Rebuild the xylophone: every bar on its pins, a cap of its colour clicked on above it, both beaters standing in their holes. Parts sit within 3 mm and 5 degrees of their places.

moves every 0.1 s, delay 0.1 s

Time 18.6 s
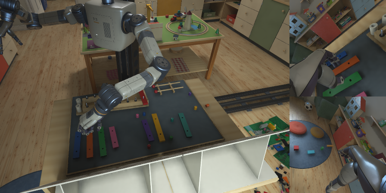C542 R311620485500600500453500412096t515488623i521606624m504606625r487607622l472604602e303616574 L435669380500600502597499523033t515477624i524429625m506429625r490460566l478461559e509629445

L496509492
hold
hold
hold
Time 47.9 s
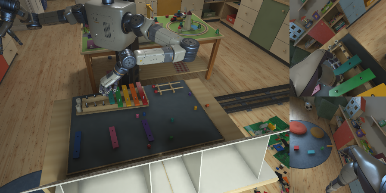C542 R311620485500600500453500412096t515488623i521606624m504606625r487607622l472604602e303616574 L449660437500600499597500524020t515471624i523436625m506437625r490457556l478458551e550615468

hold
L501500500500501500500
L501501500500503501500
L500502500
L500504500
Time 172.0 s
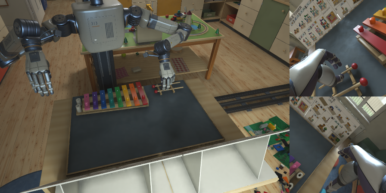C542 R396620404500600500538500407096t515488623i521606624m504606625r487607622l472604602e322616455 L522670462501600496477504597022t515471624i524435625m506435625r490460566l479461560e560628559

L501501500
hold
L500500500
L500501500
L499504501500499499500
L499508502
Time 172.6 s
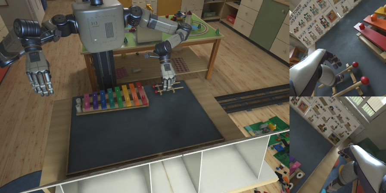C542 R396620404500600500538500407096t515488623i521606624m504606625r487607622l472604602e322616455 L523671462501600496477504597022t515471624i524435625m506435625r490460566l479461560e560628560

L498511501500499500500
L500512500t500496500i500504500m500504500
L500509500
L500505500i500505500m500504500
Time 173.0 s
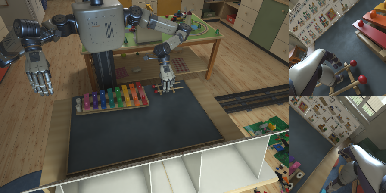C542 R396620404500600500538500407096t515488623i521606624m504606625r487607622l472604602e322616455 L523674462501600496475504597020t515471624i524435625m506435625r490460566l479461560e559630560

L500502500t500497500i500505500m500505500
Lt500497500i500505500
Li500505500m500505500
Lt500497500i500505500m500505500
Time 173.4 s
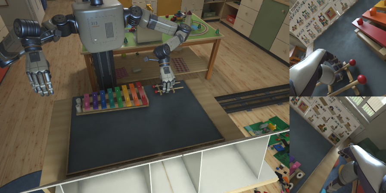C542 R396620404500600500538500407096t515488623i521606624m504606625r487607622l472604602e322616455 L523676462501600496475504597010t515466624i524442625m506442625r490460566l479461560e559630560

Lt500497500i500505500m500505500
Li499500500m500499500
Lt500495498i499503498m500503498r500500499l500500499
L499499501t501489496i498506497m500506496r500500497l501500497
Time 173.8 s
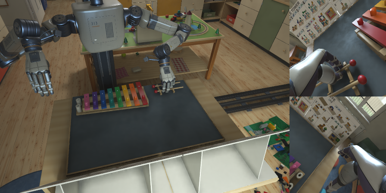C542 R396620404500600500538500407096t515488623i521606624m504606625r487607622l472604602e322616455 L523676462501600496475504597005t515465624i524445626m506444626r490460566l479461560e559630560

L498489500t502485494i498510496m499509495
L495477498499499502500i498509497r500500497
L483466493498499507500m499508496r500500497l501500497
L470463488497498513500m500507497r500500497
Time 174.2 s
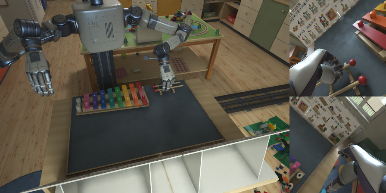C542 R396620404500600500538500407096t515488623i521606624m504606625r487607622l472604602e322616455 L522672462501600496475504597003t515463623i523445625m506445624r490460563l479461557e559630560

L459463484496498517500t501486495r500500497
L454466482495497519500r500500497l500500498e495504472
L450470482495497520500
L449472481494497521500
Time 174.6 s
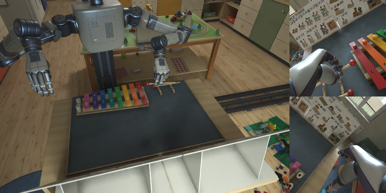C542 R396620404500600500538500407096t515488623i521606624m504606625r487607622l472604602e322616455 L508658457482598491471504596003t515463623i523445625m506445625r490460560l479461554e558630551

L449475481494497521500r500499498l500499498
L449477481493497521500
L449478481493497521500
L448479481493497521500r499499499l500499499
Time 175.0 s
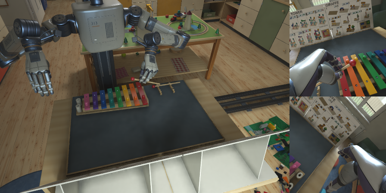C542 R396620404500600500538500407096t515488623i521606624m504606625r487607622l472604602e322616455 L488648449457588482467502594003t515463623i523445625m506445625r491460558l479460552e553635539

L449481481493497520500e477521471
L448483481492497520500e473523472
L448484481492496521500r500498499l500499500e469526473
L448485481492496521500e464530474
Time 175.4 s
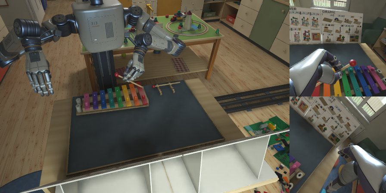C542 R396620404500600500538500407096t515488623i521606624m504606625r487607622l472604602e322616455 L467640442436572473462502593003t515463623i523445625m506445625r490459557l478459551e545643528

L447487481492497520500e459532476
L447488482491497520500e455533480
L447490482491497520500e450534484
L447492482490496520500e445535488
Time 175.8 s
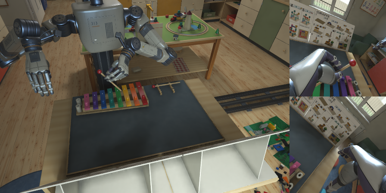C542 R396620404500600500538500407096t515488623i521606624m504606625r487607622l472604602e322616455 L447634434421549463458500591003t515463623i523445625m506445625r490457556l478458551e530655519

L447495481490496519500
L447498481490496519500
L447504481491497519500
L451510483491497518500e434529512
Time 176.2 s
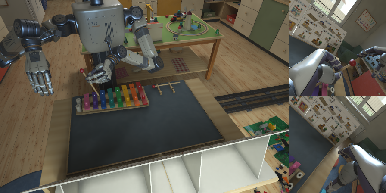C542 R396620404500600500538500407096t515488623i521606624m504606625r487607622l472604602e322616455 L426630427413522455454500589003t515463623i523445625m506445625r490457556l478458551e507668515

L464517487493497513500e454520513
L478521492495498508500e476512511
L491516496498499504500e492505507
Le498502503
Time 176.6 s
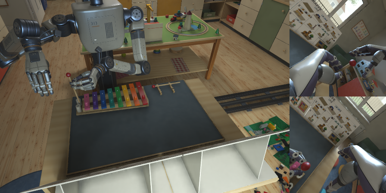C542 R396620404500600500538500407096t515488623i521606624m504606625r487607622l472604602e322616455 L411634421413502451451500587003t515463623i523445625m506445625r490457556l478458551e489676519

hold
hold
L500500500
hold
L500501501499500501500e502500501
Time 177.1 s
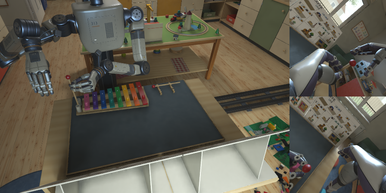C542 R396620404500600500538500407096t515488623i521606624m504606625r487607622l472604602e322616455 L410636421413500451451499587003t515463623i523445625m506445625r490457556l478458551e488677520

L500503501499500502500e504500501
L500505500e506499500
L500506500e505499500
L500506500
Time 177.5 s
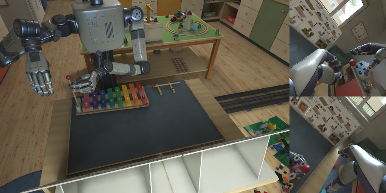C542 R396620404500600500538500407096t515488623i521606624m504606625r487607622l472604602e322616455 L410637421413498451451499587003t515463623i523445625m506445625r490457556l478458551e490676520

L500506500
L500506500
L500506500
L500506500
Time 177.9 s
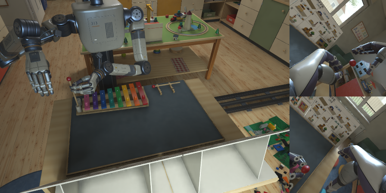C542 R396620404500600500538500407096t515488623i521606624m504606625r487607622l472604602e322616455 L410639421413498451451499587003t515463623i523445625m506445625r490457556l478458551e490677521

L500506500
L500506500
L500506501
L500506501
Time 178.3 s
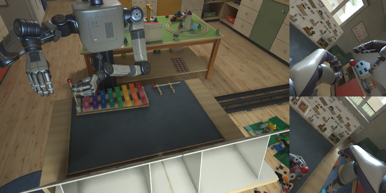C542 R396620404500600500538500407096t515488623i521606624m504606625r487607622l472604602e322616455 L410642421413498451451499587003t515463623i523445625m506445625r490457556l478458551e489678522

L500507501
L500507500
L501507500
L501506500
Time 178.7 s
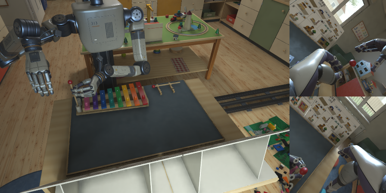C542 R396620404500600500538500407096t515488623i521606624m504606625r487607622l472604602e322616455 L410644422413498451451499587003t515463623i523446625m506445625r490457556l478458551e489679524

L500506501
L500506501
hold
L500502500
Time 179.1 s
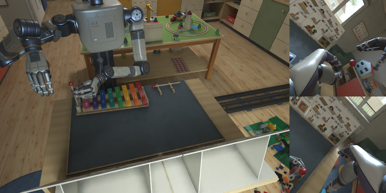C542 R396620404500600500538500407096t515488623i521606624m504606625r487607622l472604602e322616455 L410647422413498451451499587003t515463623i523446625m506445625r490457556l478458551e489679525

hold
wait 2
L500501500
L499501500
L499502500
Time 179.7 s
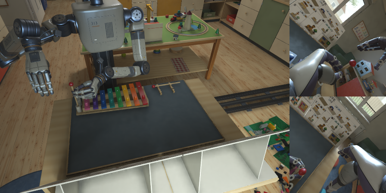C542 R396620404500600500538500407096t515488623i521606624m504606625r487607622l472604602e322616455 L410647422413498451451499587003t515463623i523446625m506445625r490457556l478458551e488680526

L500502500t501489497i499506498m499505498
Lt500496499i500502499m500502499
Lt500501500i500499500m500499500
Lt500503500i500497500m500497500
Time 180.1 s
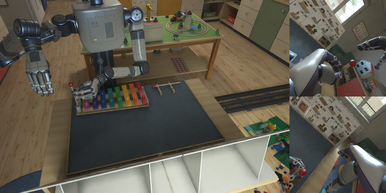C542 R396620404500600500538500407096t515488623i521606624m504606625r487607622l472604602e322616455 L410648422413498451451499587004t515464624i524445625m506445625r490457556l478458551e488680526

Lt500505500i500495500m500495500
Lt500510500i500489500m500490500r500500503l501502502
Lt500506500i500491500r500501504l501503503
Lm500495500r500502507l501502506
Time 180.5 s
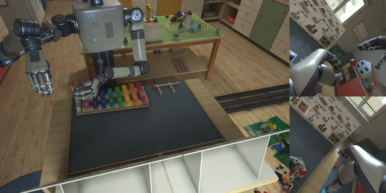C542 R396620404500600500538500407096t515488623i521606624m504606625r487607622l472604602e322616455 L410648422413498451451499587015t515469624i524440625m506439625r490457557l478459552e488680526

hold
Lt500500501r500500503
Lr500500502l500500502
Lr500500502l500500502
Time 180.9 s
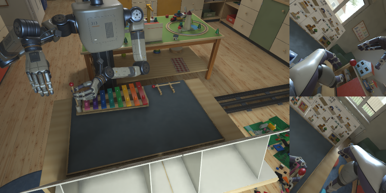C542 R396620404500600500538500407096t515488623i521606624m504606625r487607622l472604602e322616455 L410648422413498451451499587024t515473624i524434625m506434625r490459563l479461557e488680526

hold
hold
L510498506r500501501
L521496512500500499500e527498506
L536495519502501495500
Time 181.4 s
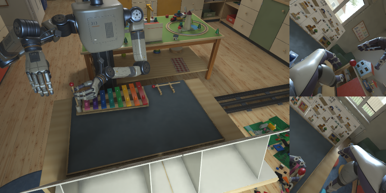C542 R396620404500600500538500407096t515488623i521606624m504606625r487607622l472604602e322616455 L412648423413499451451499587024t515473625i524434625m506434625r490460566l479461559e489680527

L546496523505502490500
L553499526508503485500
L554502526509504483500e581460504
L553503525510504481500e577452505
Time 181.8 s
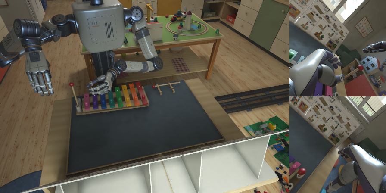C542 R396620404500600500538500407096t515488623i521606624m504606625r487607622l472604602e322616455 L430647432413514453453500588024t515473625i524434625m506434625r490460566l479461559e511674529

L551504524510504480500e569447508
L549504523510504480500e560447512
L549505523509504479500e553446516
L549505522509504479500e545448519
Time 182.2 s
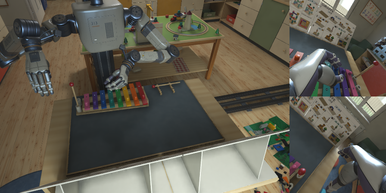C542 R396620404500600500538500407096t515488623i521606624m504606625r487607622l472604602e322616455 L449650441418541461457500590024t515473625i524434625m506434625r490460566l479461559e538656532

L548505522509504480500e538450522
L548506522509504480500e531454524
L546506522508504479500e526458525
L546507521508503479500e521462525
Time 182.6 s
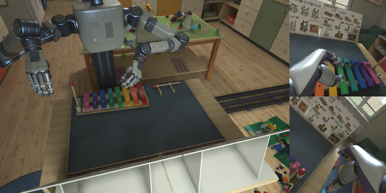C542 R396620404500600500538500407096t515488623i521606624m504606625r487607622l472604602e322616455 L468653450430565470462501592024t515473625i524434625m506434625r490460566l479461559e553638540

L544508521507503479500
L545509521507503479500
L544509521507504479500
L544509520507504480500
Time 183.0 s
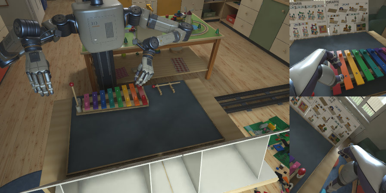C542 R396620404500600500538500407096t515488623i521606624m504606625r487607622l472604602e322616455 L486657458450584480466502594024t515473625i524434625m506434625r490460566l479461559e560625550

L543511520507504479500
L544512521507503479500
L543514521506503479500
L543516521506503479500
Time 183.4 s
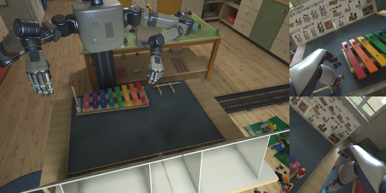C542 R396620404500600500538500407096t515488623i521606624m504606625r487607622l472604602e322616455 L503661466474596489471503596024t515473625i524434625m506434625r490460566l479461559e562618559

L540519519505503479500
L532520515504503484500
L521519510503502489500
L511513506501501494500
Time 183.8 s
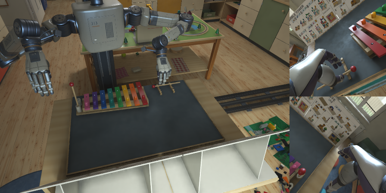C542 R396620404500600500538500407096t515488623i521606624m504606625r487607622l472604602e322616455 L518668473497600496476504597024t515473625i524434625m506434625r490460566l479461559e562616567

hold
hold
hold
L499504500
L499508500501499500500
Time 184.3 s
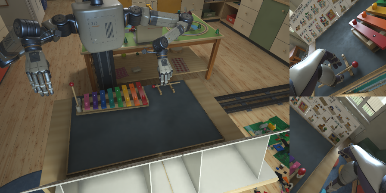C542 R396620404500600500538500407096t515488623i521606624m504606625r487607622l472604602e322616455 L520671474501600496476504597024t515473625i524434625m506434625r490460566l479461559e562616568

L499512500
L500512500t500494500i500505500m500505500
L500509500
L500505500t500494500i500505500m500505500
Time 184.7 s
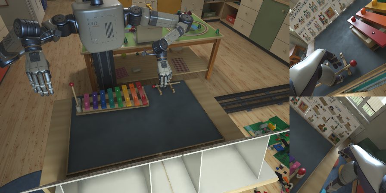C542 R396620404500600500538500407096t515488623i521606624m504606625r487607622l472604602e322616455 L520674474501600497475503597022t515472625i524434625m506435625r490460566l479461559e562618568

Lt500494500i500505500m500505500
Lt500494500i500505500m500505500
Lt500494500i500505500m500505500
Lt500494500i500506500m500505500
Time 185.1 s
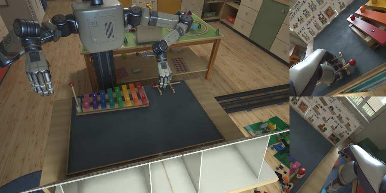C542 R396620404500600500538500407096t515488623i521606624m504606625r487607622l472604602e322616455 L520676474501600497475503597007t515464625i524441626m506442625r490460566l479461559e562618568

Lt500496498i500502499m500502499
Lt501489496i499504498m500504498r500500498l500500499
Lt502483493i498507497m499507496r500500497l501500497
L500499500t502481493i498508497m499508496
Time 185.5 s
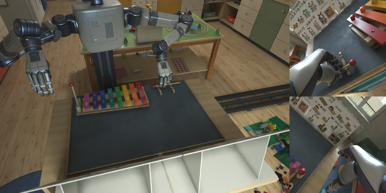C542 R396620404500600500538500407096t515488623i521606624m504606625r487607622l472604602e322616455 L520676474501600497475503597004t515462625i524443626m506443626r490460566l479461559e562618568

L498489500500500501500i498509497m499509496r500500497e501493499
L495478498499500502500r500500497l500500498
L483468493498500507500l500500498
L470465488497500512500r500500497l500500498
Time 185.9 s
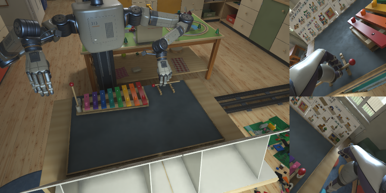C542 R396620404500600500538500407096t515488623i521606624m504606625r487607622l472604602e322616455 L519672474500600496475503597003t515461624i523443626m506443625r490460562l479461556e562616567

L459465484496501517500l500499498
L454468482496501519500r500499497l500499498
L451472481495501521500
L450475480495500521500l500499498e497504470
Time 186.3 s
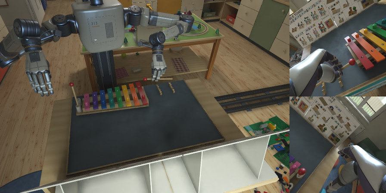C542 R396620404500600500538500407096t515488623i521606624m504606625r487607622l472604602e322616455 L505659469481598492475503597003t515461624i523443626m506444625r490460559l479460553e562616561

L450477480495500521500r499499498e496507470
L450479480495500521500e494510469
L449480481495501522500
L449482481495501522500r500498499l500499499
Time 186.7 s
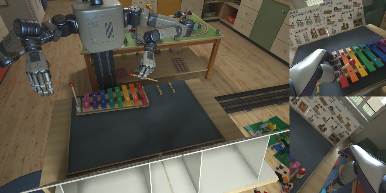C542 R396620404500600500538500407096t515488623i521606624m504606625r487607622l472604602e322616455 L485650461455588486475502597003t515461624i523443626m506444625r490459557l478459551e561619549

L449483481495500521500
L450484480495500521500
L449485480495500521500
L449486480495500521500e477530468
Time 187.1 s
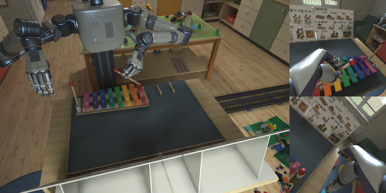C542 R396620404500600500538500407096t515488623i521606624m504606625r487607622l472604602e322616455 L464642454433572482475501597003t515461624i523443626m506444625r490457556l478458550e555627536

L448488480494500521500e471533468
L448489481494500521500
L448491480495500521500
L448492480495500521500
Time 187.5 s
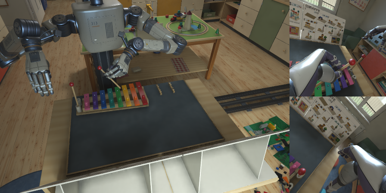C542 R396620404500600500538500407096t515488623i521606624m504606625r487607622l472604602e322616455 L444636446416549478475501597003t515461624i523443626m506444625r490457556l478458550e545639524

L448494480495500521500
L448496481494500521500e444545486
L448500481495500521500
L451505482495500519500
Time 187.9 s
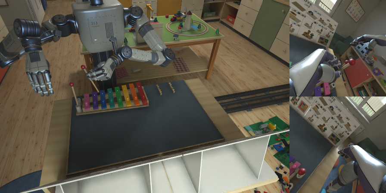C542 R396620404500600500538500407096t515488623i521606624m504606625r487607622l472604602e322616455 L424633438406523476476500597003t515461624i523443626m506444625r490457556l478458550e526656516

L462511486496500515500
L475514491497500510500
L489511496
L497506499
